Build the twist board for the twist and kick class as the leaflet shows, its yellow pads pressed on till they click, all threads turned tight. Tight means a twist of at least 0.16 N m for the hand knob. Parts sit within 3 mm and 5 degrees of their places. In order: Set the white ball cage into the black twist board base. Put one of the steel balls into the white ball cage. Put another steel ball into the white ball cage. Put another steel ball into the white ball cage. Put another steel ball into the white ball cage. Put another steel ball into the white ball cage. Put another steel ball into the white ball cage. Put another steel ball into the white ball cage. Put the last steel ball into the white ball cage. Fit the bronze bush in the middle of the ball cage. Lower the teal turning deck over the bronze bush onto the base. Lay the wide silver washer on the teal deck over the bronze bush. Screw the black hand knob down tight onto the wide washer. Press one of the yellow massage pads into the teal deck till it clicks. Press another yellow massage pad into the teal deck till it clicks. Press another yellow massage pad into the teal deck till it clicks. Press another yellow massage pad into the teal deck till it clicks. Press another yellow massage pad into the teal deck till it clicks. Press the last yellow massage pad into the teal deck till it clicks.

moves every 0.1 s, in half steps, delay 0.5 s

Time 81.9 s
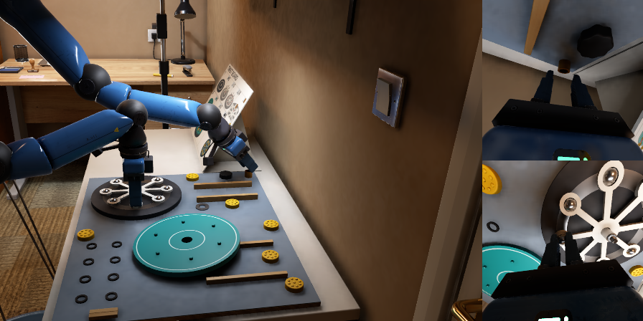C523 R438641509500600500480500598015e379592456 L511640573554576536445500583036e402574551

R500500500500498500513
hold
hold
hold
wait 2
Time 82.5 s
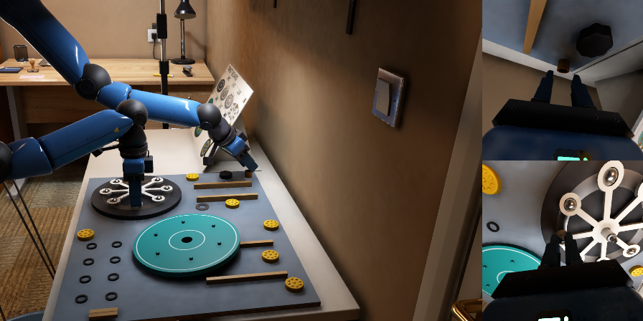C523 R438641509500600500480500598015e379592456 L511640574554576536445500583036e402574551

R502492497 L500504500
R503482490 L499512497
R512476475 L500518496498498499500
R527478451 L501520498
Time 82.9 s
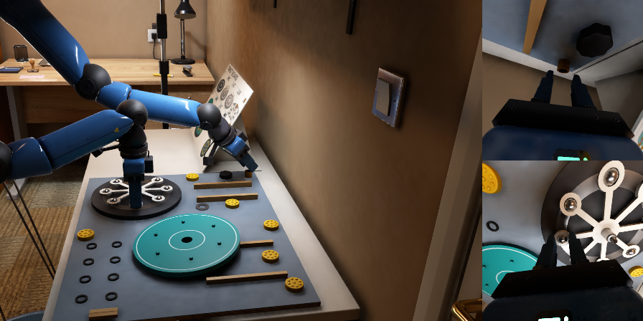C523 R438641509500600500480500598028e379592456 L511640574554576536445500583036e402574551

R540486428 L501516498
R547494412500502500500
R550500407
R551504409
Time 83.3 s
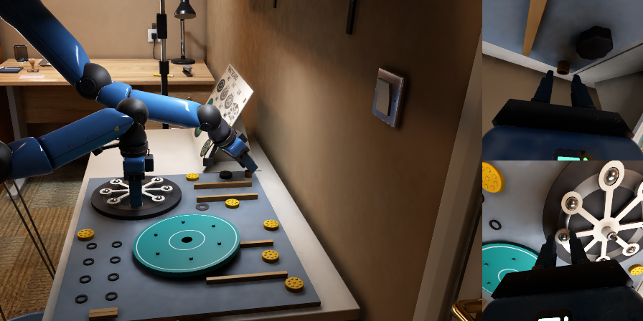C523 R438639508500600500480500598028e379592456 L511641573553576536444500583036e403574551

R542504425
R529502450
R516502472
hold
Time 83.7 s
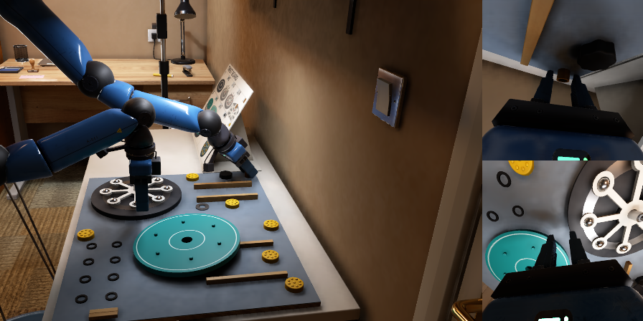C523 R446636493499600501480499598028e379593452 L511645573553577536444501583036e405572551

hold
hold
hold
L500500500500500500464
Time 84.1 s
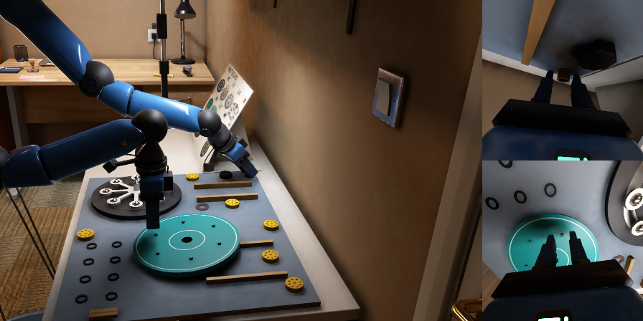C523 R455637477500600501480499598028e382593450 L511645573553577536444501583036e405572551

hold
hold
hold
hold
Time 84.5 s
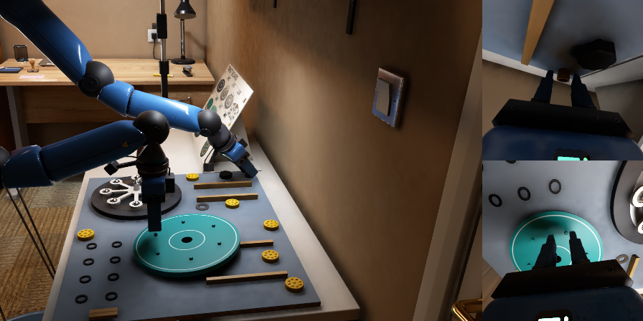C523 R456637476500600500480500598028e382593450 L511645573553577536444501583036e405572551

hold
L498496499
L495488497
L488476493500502500500
L466470482500504500500
L444466469500506500500
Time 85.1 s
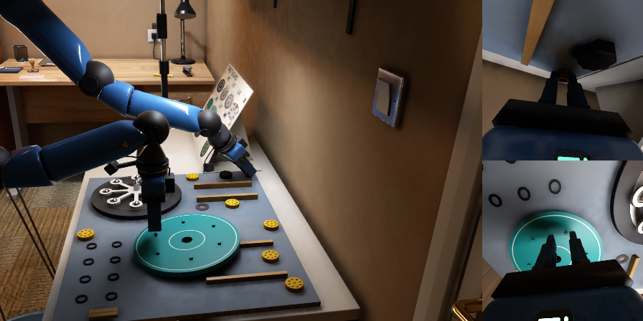C523 R456637476500600500480500598028e382593450 L511645573553577536444501583022e405572551

R498498499 L426470456502508501500
L416474450502508501500
L409480449500508500500
L409484449500508500500
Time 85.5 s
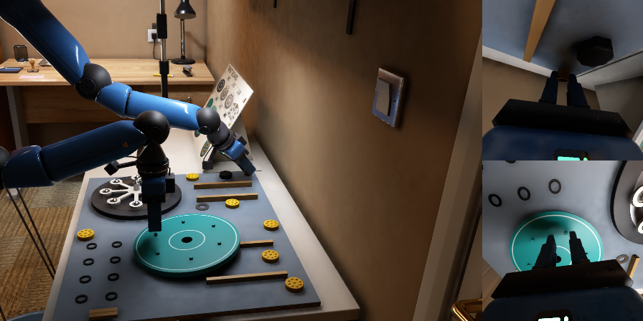C523 R456637476500600500480500598028e382593450 L510642572554577535444501583021e402575551

L410486447500508500500
L410486447500510500500
L411484450500510500500
L409484449500508500500
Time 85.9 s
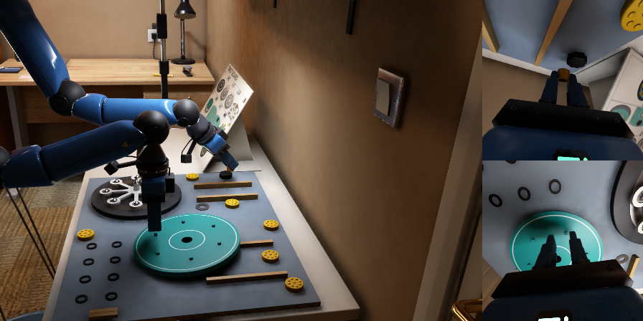C523 R456637476500600500480500598028e382593450 L495635563555577533449500586021e383586548

L410484447500508500500
L410486447500510500500
L410486447500510500500
L414486449500508500500
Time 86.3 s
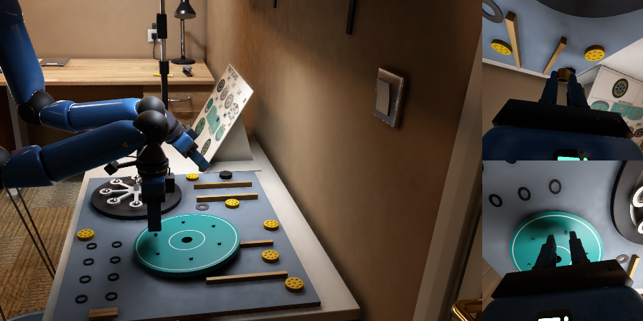C523 R456637476500600500480500598028e382593450 L475632552558577529455500589021e362593547

L422492454500508500500
L436498462500506500500
L457508475499504502500
L478514487
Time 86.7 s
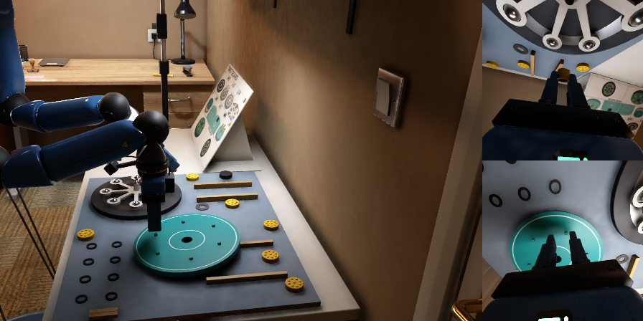C523 R456637476500600500480500598028e382593450 L455628541560576525461500592021e345594550

L491512495
hold
hold
hold
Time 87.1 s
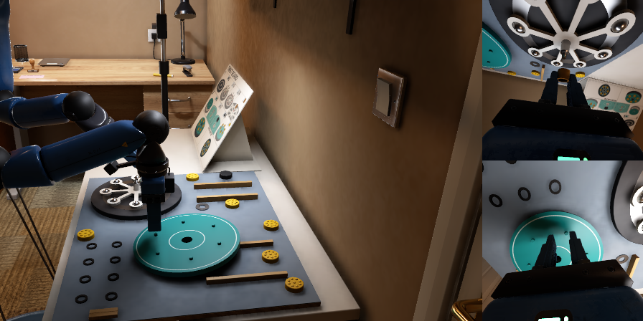C523 R456637476500600500480500598028e382593450 L438626531561576521467500594021e333593556

hold
hold
L501500498
hold
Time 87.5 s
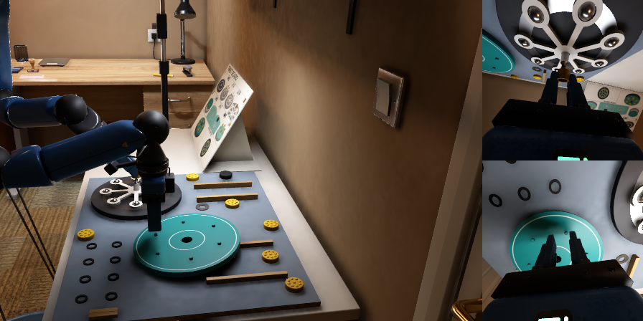C523 R456637476500600500480500598028e382593450 L435628529561577521467500595021e332593558

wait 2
L498508499
L498516499503500499500
L498520499
L500522500
L500524500
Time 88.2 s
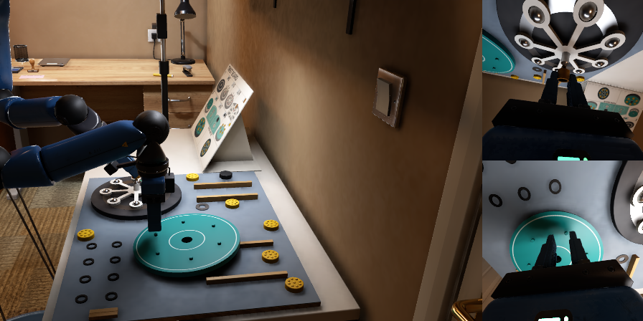C523 R456637476500600500480500598028e382593450 L435628529561577521467500595021e332593558

L500528500
L500522500
L498516499
L498508499
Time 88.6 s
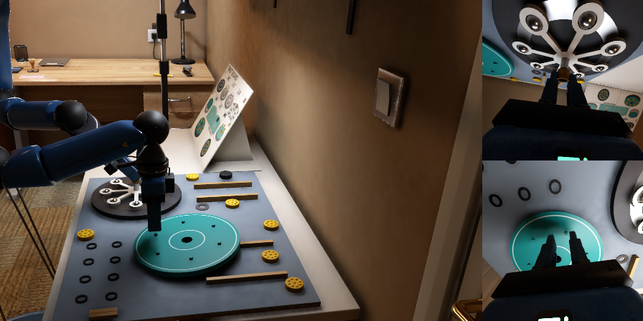C523 R456637476500600500480500598028e382593450 L435631529561576522467499595021e332593558

hold
hold
R500500500500500500472 L500502500499500502510
L500502500499500502509
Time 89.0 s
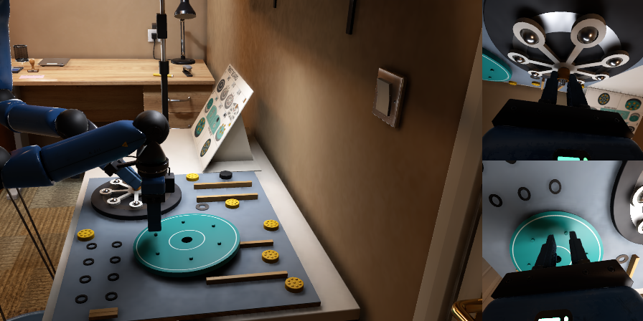C523 R456637476500600500480500598028e382593450 L435637529561576522467499595021e332593558

hold
hold
hold
hold
hold
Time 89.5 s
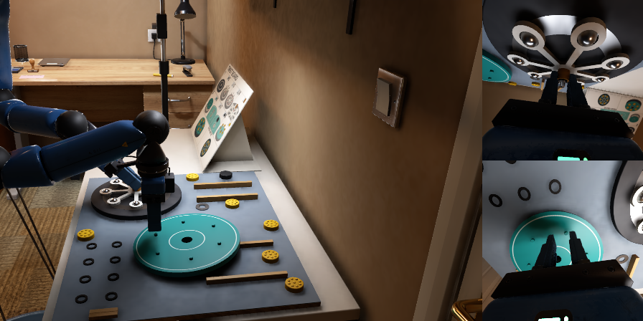C523 R456637476500600500480500598028e382593450 L435638529561576521467500595021e331593558

hold
R504498493 L500492500
R512498484502500497500 L500482500
R525498466502500492500 L504470498500502500500
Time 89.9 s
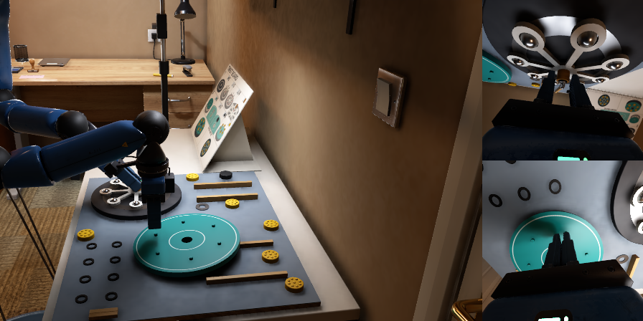C523 R456637476500600500480500598006e382593450 L435638529561577521467500595030e332593558

R540498444501500487500 L511456493500502504500
R550496427502500485500 L525460485497502510500
R557494420503500483500 L542474476496504514500
R560496417501500482500 L559494467495506520500
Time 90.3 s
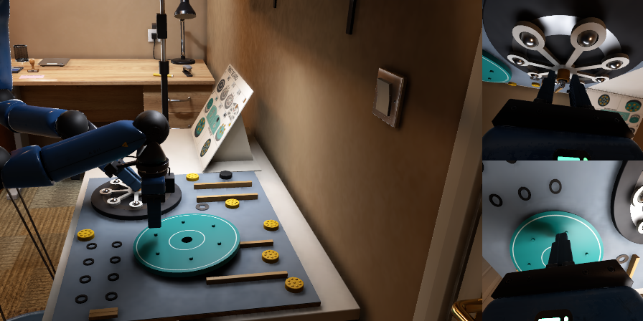C523 R456637475500600500480500598000e382593450 L435637529561577521467500595030e332593558

R561496415501500482500 L571512458492508525500
R557500420501500482500 L578522455491510527500
R549506433502500485500 L579524456491510527500
R533512452500500488500 L573528459492508525500
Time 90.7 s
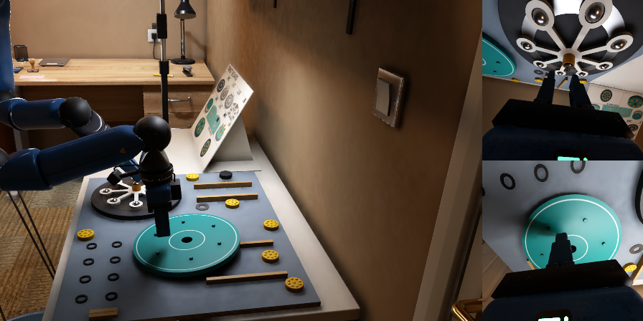C523 R464636464508600502480500598000e382593447 L438629527558579519469500595030e335594556

R518516473500500493500 L561530464492508521500
R509514489500500496500 L543530474493506517500
R502506497 L522526487
L508518495498500503500
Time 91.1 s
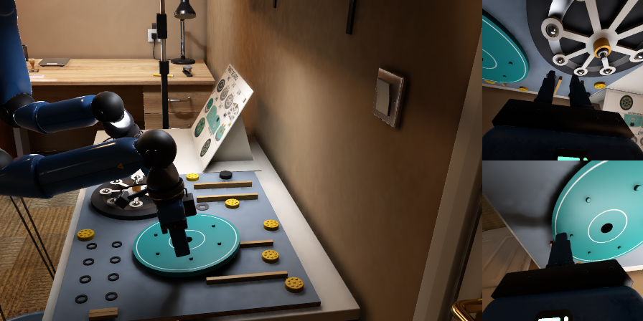C523 R476635448520598504480500598000e386592444 L451630520546588513474500596030e356594545

hold
L500500500
hold
hold
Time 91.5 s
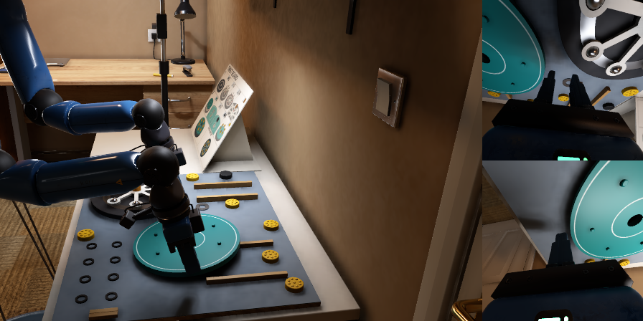C523 R483639439527596505480501598000e387592442 L467638511529596505480501598030e376588538

L500500500500500500469
hold
hold
hold
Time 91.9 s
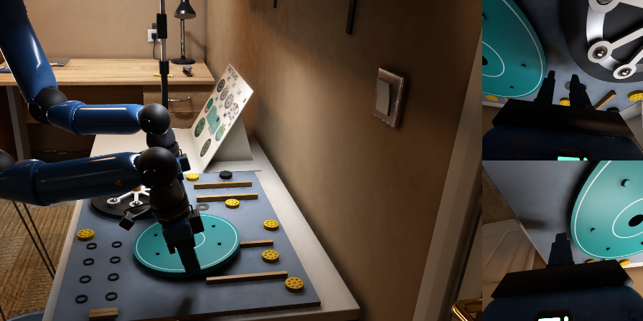C523 R482639438527596505480501598000e387592442 L468640510527596504480502598030e377587537

R500500500
hold
hold
hold
R500504500 L501506498
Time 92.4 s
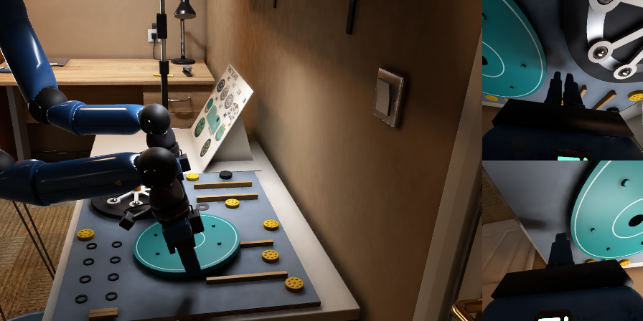C523 R482639439527596505480501598000e387592442 L468640510527596504480502598003e377587537

R499512502 L501516494
R499522502 L502524489
R499532502 L502528485
R499528506 L505522480
R497514512 L505510475
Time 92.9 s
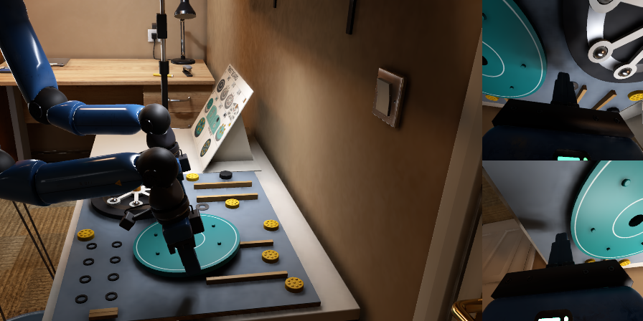C523 R482639439527596505480501598000e387592442 L468640510527596504480502598000e377587537

R498504515 L504502477
R498500515 L503500483
R495492513499500502500 L502490489
R493482517 L500476493500502500500
